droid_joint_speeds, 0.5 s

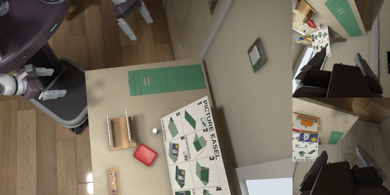R joints 18 -4 30 136 82 46 16, 328 -108 262, 33 64 -70, -93 36 -10, 94. L joints 17 -6 33 123 -53 -22 -139, 459 245 293, 72 -9 -69, 3 100 -9, 94. Torso joints 738. Base. Camera 781 -228 1140, -16 28 -95, 82 57 3

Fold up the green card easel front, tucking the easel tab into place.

[0.02, 0.00, 0.00, 0.00, -0.02, 0.01, -0.01, 0.00, -0.01, -0.02, 0.01, 0.01, 0.02, 0.01, -0.01, 0.00, 0.000, 0.066, 0.200, -0.411]
